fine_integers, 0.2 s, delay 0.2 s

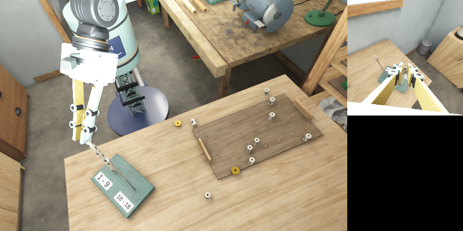R 690 -144 302, 45 -50 -74, -74 -67 0, 16. Camera 1100 46 805, -57 12 -81, 36 93 -12
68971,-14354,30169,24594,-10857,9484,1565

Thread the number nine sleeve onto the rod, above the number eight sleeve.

68961,-14347,30168,24599,-10852,9484,2893
